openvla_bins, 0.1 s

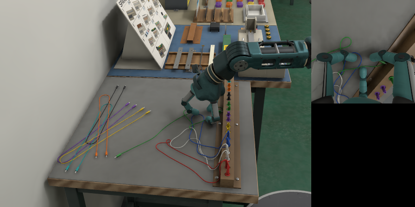R 152 38 1174, 0 74 67, 99 11 -12, 35, tips 0 -25 136, 23 13 137, -22 13 137. Base. Camera 677, -6 -84 -54

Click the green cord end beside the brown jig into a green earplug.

129 125 133 128 128 128 61 128 128 128 128 128 128 128 128 128 128 128 128
